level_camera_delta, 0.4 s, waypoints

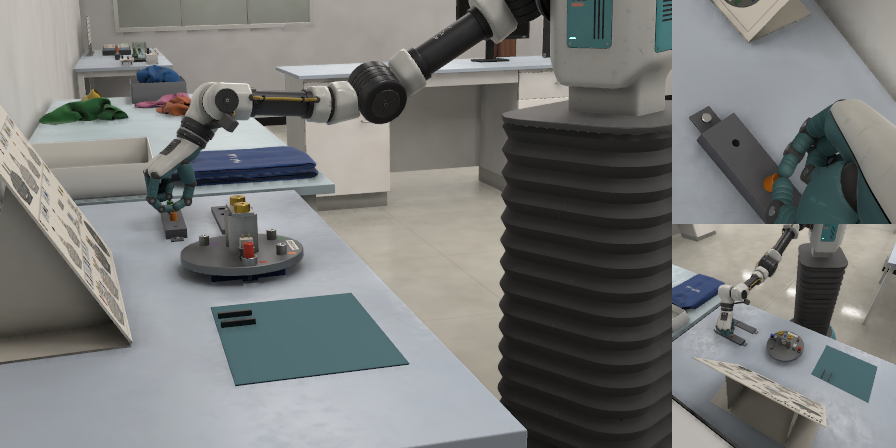R -314 377 1572, 0 100 0, -83 0 -56, 0, tips 18 37 106, 19 53 108, 7 43 70, -10 40 62, -21 39 57. Base. Camera 407, -1 25 97, 100 2 0

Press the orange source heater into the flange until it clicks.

R500494500500500501500t501508496i501493496m500501497r500501497l500502497 B500500500
